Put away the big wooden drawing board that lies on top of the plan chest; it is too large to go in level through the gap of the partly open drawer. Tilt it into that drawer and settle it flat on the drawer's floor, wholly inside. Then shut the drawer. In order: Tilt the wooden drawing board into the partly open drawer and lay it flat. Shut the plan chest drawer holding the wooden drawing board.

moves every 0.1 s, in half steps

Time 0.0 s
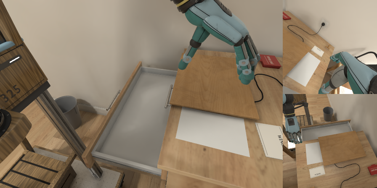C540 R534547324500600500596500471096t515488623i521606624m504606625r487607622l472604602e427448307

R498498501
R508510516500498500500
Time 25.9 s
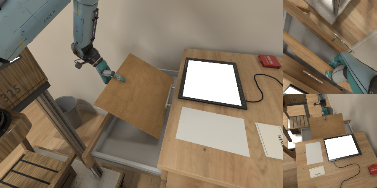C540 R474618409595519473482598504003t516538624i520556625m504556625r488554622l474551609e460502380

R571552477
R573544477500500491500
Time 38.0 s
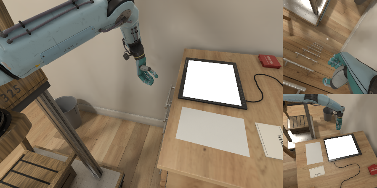C540 R511633436577550461455587523046t515516624i521578625m504578625r487578621l473580609e477527377

hold
hold
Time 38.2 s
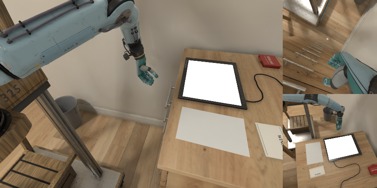C540 R511633436577550461455587523046t515516624i521578625m504578625r487578621l473580609e477527377

hold
hold
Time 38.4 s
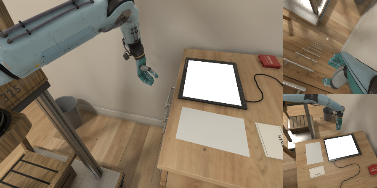C540 R511633436577550461455587523046t515516624i521578625m504578625r487578621l473580609e477527377

done
